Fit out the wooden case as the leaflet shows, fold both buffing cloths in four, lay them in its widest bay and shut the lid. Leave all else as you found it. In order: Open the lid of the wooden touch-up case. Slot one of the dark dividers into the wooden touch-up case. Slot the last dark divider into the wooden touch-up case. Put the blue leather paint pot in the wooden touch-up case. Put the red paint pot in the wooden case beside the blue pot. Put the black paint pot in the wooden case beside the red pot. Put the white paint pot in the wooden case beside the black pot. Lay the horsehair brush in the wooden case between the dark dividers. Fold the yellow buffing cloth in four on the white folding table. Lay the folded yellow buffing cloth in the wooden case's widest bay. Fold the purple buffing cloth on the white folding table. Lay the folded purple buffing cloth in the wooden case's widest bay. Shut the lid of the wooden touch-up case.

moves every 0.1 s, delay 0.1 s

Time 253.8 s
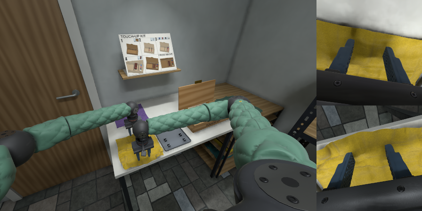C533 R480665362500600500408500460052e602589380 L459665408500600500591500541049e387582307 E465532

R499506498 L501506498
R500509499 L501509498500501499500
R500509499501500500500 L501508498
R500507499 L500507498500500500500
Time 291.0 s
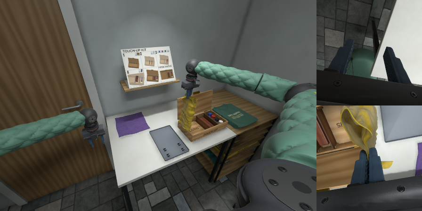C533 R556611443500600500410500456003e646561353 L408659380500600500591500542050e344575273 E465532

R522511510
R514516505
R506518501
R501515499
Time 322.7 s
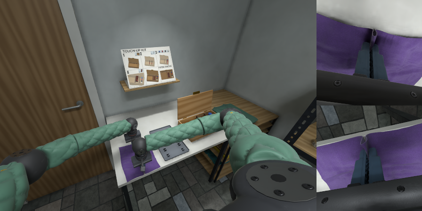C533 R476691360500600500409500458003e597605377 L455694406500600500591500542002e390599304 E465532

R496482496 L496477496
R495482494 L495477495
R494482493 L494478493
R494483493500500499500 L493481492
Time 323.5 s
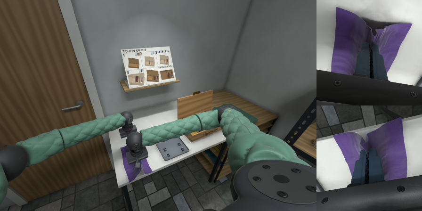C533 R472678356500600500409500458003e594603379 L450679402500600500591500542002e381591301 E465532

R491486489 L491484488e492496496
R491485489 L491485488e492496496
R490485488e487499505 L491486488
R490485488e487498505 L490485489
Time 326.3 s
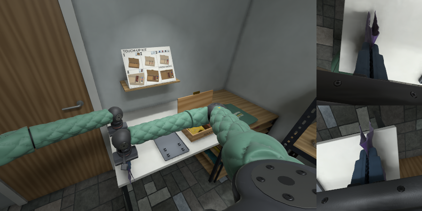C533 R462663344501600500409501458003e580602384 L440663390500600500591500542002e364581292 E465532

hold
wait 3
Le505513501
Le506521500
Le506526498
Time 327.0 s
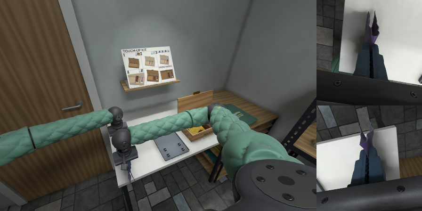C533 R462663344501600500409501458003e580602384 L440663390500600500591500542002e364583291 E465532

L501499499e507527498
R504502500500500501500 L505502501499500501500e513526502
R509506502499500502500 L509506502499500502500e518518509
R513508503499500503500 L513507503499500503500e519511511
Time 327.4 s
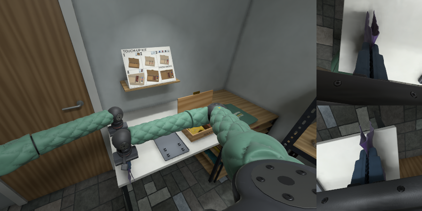C533 R463664345500600500409500458003e584602383 L442664391500600499591501542002e368594291 E465532

R513509503499500503500 L512507504499500503500e519507512
R512508502499500503500 L512507504499500503500e520505513
R511508502499500503500 L511507503499499502500e520505513
R511508503499500503500 L512507503499499502500
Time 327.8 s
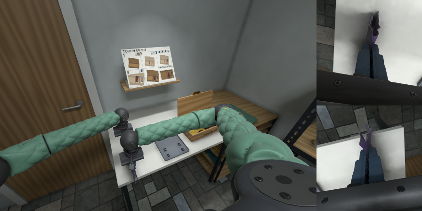C533 R468668346495600498409495458003e592602380 L446668393495600497591506542002e373595295 E465532

R512509504499500503500 L512508503499500503500
R513509504498500504500 L513509504499500504500
R514511504498500505500 L514510505498500505500
R515512505498500505500 L515511505498500505500
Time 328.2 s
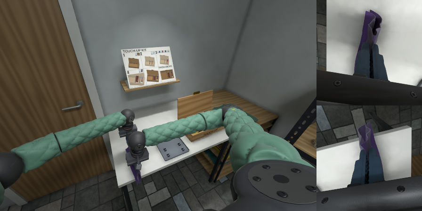C533 R473673349490599495410489458003e602601377 L452673395490599495590511543002e381596300 E465532

R515512505498500505500 L515512505498500505500
R514512505497500505500 L514512505498500506500
R514512505497500505500 L514511506498500506500
R514512505498500505500 L514511506498500505500
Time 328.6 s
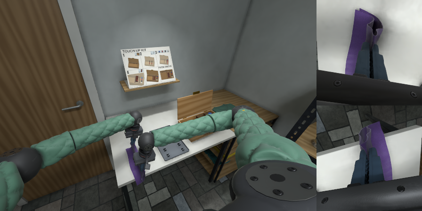C533 R479679352482598491411480459003e612599372 L458679398482598491589520542002e392598306 E465532

R514512506498500506500 L514511505498500505500
R515512506498500506500 L514511505498501505500
R515511506498500505500 L515511505498501506500
R514511505498500505500 L515511505498500506500
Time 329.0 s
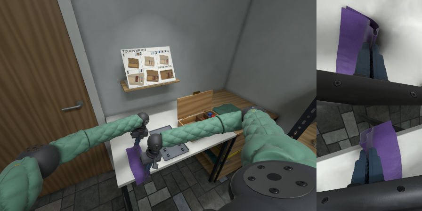C533 R486684354474596488413472459003e621596367 L464684401475596488587528541002e404600310 E465532

R513510505498500505500 L514510505498500505500
R512509504498500505500 L512508504498500504500
R512508504498500504500 L512508504499500504500
R513508505498500504500 L513508505499500504500e542503509
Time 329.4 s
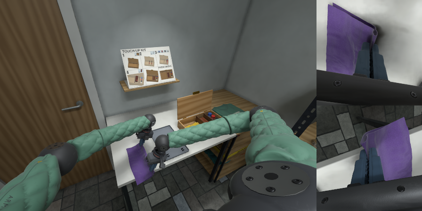C533 R491689357467593485416464461003e627593363 L470689403468594484585535540002e416602313 E465532

R515508506498501504500 L514507505498500505500e546504508
R513507504499501504500e508493496 L512505504498500504500e543508505
R508504502499500503500 L509504502499500503500e535510502
R503501500 Le524508501
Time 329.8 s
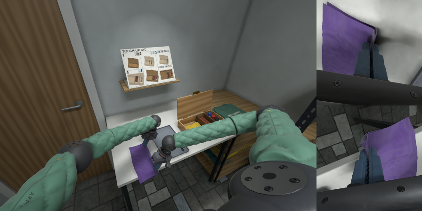C533 R496693360462591483417458462003e631590361 L475693406463591482582542539002e428603315 E465532

L500499499
hold
hold
hold
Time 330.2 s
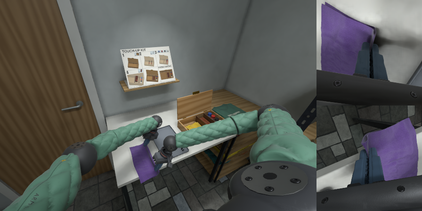C533 R497694360461591482418457462003e632590360 L475693406462591482582542539002e429604315 E465532

R500499499500500500525 L501498498500500500525
hold
hold
hold
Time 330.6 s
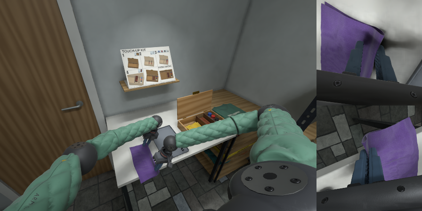C533 R497694360461590482418457462011e632590360 L476693406462591482582542539027e429604315 E465532

R500497499
R505491500 L504492500502500497500
R510484502 L509484503503501494500
R511480503 L509479503504501492500
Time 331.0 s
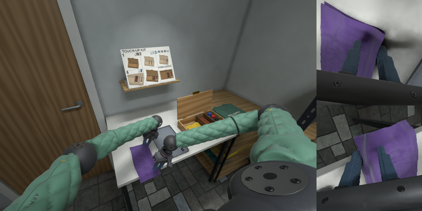C533 R499691360461590482418457462028e634587359 L477691407465592483583539539027e427603315 E465532

R508481502 L507479501504500492500
R504487501 L504485500503499494500
hold
R500499499
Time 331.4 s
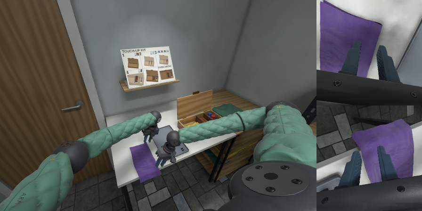C533 R502685362461590482418457462028e637584358 L480685408474596488587529541027e421602315 E465532

hold
hold
hold
hold
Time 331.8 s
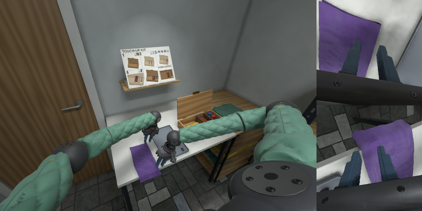C533 R502686362461590482418457462028e637584358 L480685408474596488587529541027e421602314 E465532

hold
hold
hold
R501499494504498499500 L497495498500501499504
R502499489507496497503 L494490497501501497511
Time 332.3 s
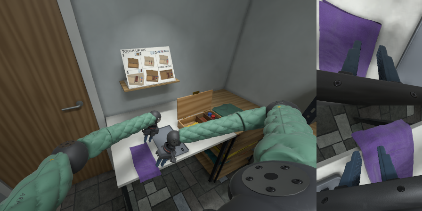C533 R502686362461591483418458462028e637584358 L480685408474596488587529541027e420601314 E465532

R503500484511495496500 L490485495503500495500
R504500481514494495500 L488483494503499494510
R505500480514493494500 L488482495503500494500
R505500480514493494500 L489482496503500494507
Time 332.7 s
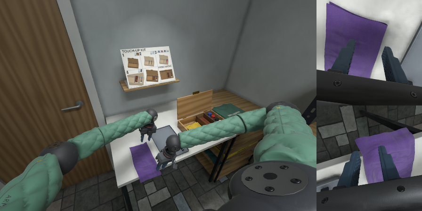C533 R503686356467594494419468451031e637585358 L476680407480597491588522541045e411601312 E465532

R504501481515493495500 L488482495503500494500
R503503483515493495504 L488483495502500493507e483498495
R501504485515493494500 L487483495503500493500e481497494
R499504488515493494500 L486483494503500493507
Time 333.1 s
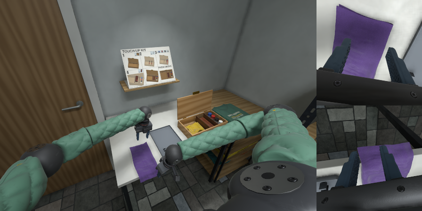C533 R505687349475596514424490436035e634591359 L471672406490599495590511542059e397598308 E465532

R499504490514493494500 L485485493503500493500
R498505492514493495505 L484487493503500494504
R497504494515493495500 L483488492502500496500
R497505494515493494503e483519506 L482489491500500498503
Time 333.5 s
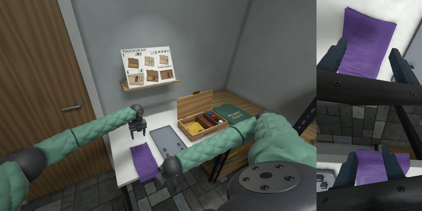C533 R505689346480594529430507429040e630597360 L465667404498600500591501542070e388599304 E465532

R497506495515493494500e482519506 L480491491
R496506496514494495500 L481493491500500500504
R496506495514494495500 L480495491
R496505495515493495505 L481496490500500500503
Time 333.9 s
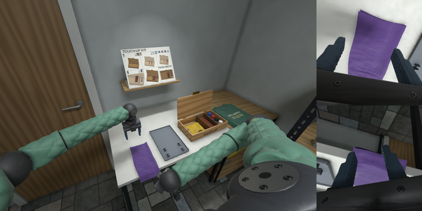C533 R504693344484586549440531426043e622608362 L456664400500600500591500542077e379598298 E465532

R495506495515493494500 L479496490
R495506495515493495503 L480497490500500500503
R495505495514493495500 L480497491
R495504496514493495503 L480497491500500500503
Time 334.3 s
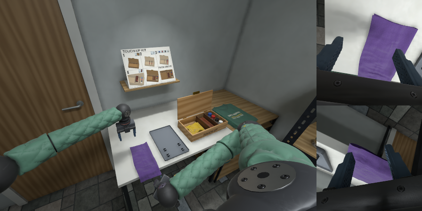C533 R502695342484576563450549429051e617616362 L449663397500600500591500542083e373598295 E465532

R495504496515494495500e482515503 L480496490
R496504496515494494503 L481497490500500500504
R495503497515493494500 L479497490e490498493
R495502497515493495504 L480497490500500500503e490497493
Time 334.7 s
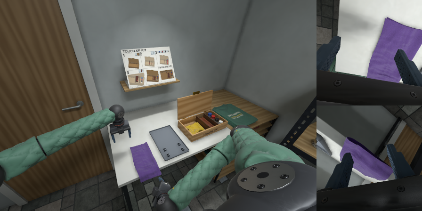C532 R500698341482560578463569438057e608625362 L439662393500600500591500542090e365597289 E465532

R496501498515493495500 L479496491
R496501498514493494504 L480497490500500500504
R496500499514493494500 L480497490
R495500499515493495504 L479497490500500500503
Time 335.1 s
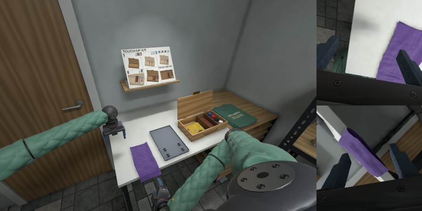C532 R498699341478546586473582449065e604628362 L432661390500600500591500542097e361596285 E465532

R496500500515493495500 L478496490
R496499500515493495504e494506499 L480496490500500500503
R496498500515493495500e501508494 L480497490
R496499500514493495504e505510490 L481497490500500500504
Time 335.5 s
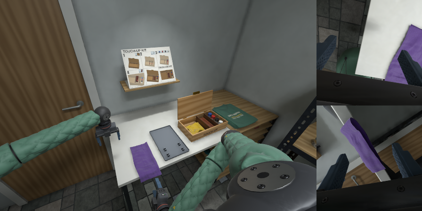C532 R497699341471528592484593467073e601631362 L423660386500600500591500542103e355595279 E465532

R496499500514493495500e507509489 L480496490
R495499499514493495503e507508489 L480496491
R496498499513494495500e508507489 L482497492
R497498499512495496500e508507490 L485498493500500500503
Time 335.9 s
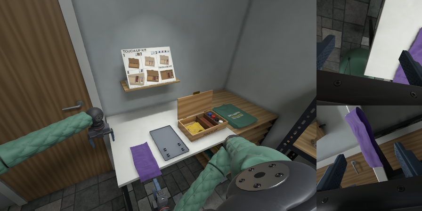C532 R495699342463511592494599486080e604636357 L414660383500600500591500542107e350594274 E465532

R498499499509496497500 L489498494
R498499499506497498500 L491498495
hold
hold
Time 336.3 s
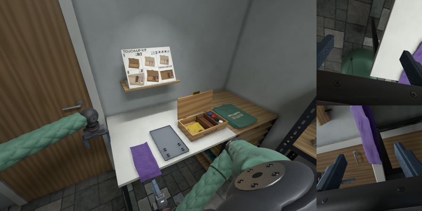C532 R494699342458500591500600500080e606637354 L409659381500600500591500542110e347594271 E465532

hold
L500498499
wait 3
R500499499
hold
hold
R497499507500500499500
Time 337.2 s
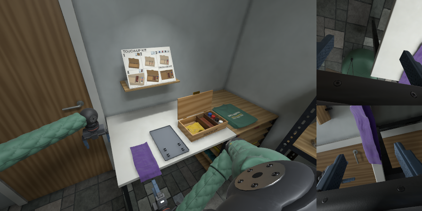C532 R494699342458500591500600500080e606637354 L409659381500600500591500542110e347594271 E465532

R494499516
R491499522
R489500524
R489499522
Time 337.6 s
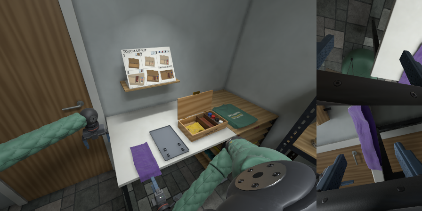C532 R491700350458500591501600500080e605635356 L409659381500600500591500542110e347594271 E465532

R491499517e494495507
R494498511e494496506
R497498505500500500486
R499497501
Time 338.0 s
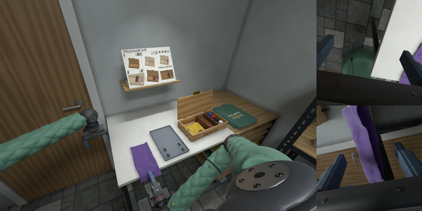C532 R487700357458500591500600500080e604634358 L409659381500600500591500542110e347594270 E465532

R499495500500500500472
R500495499
R501495497500499500485
R501494496
